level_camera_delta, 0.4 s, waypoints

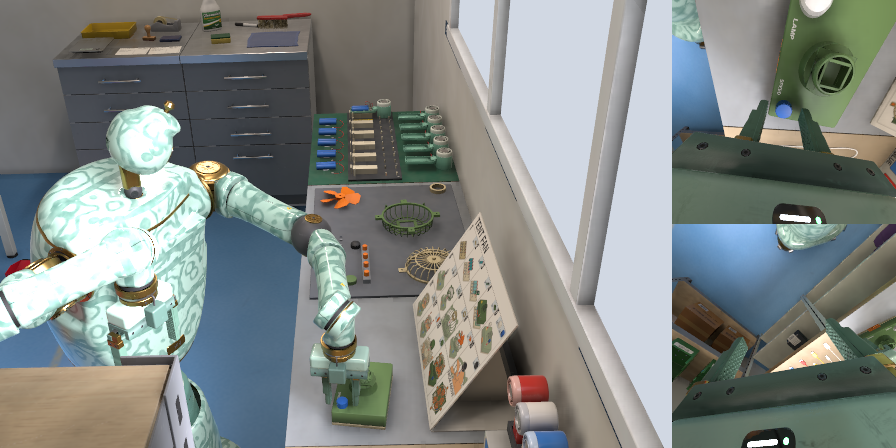R -354 836 1007, 0 100 0, 52 0 86, 110. L -24 1053 1111, 2 100 1, 99 -1 -15, 44. Base. Camera 1113, -2 50 86, 100 3 0

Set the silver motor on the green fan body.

R500500500 L496449535 B500500500
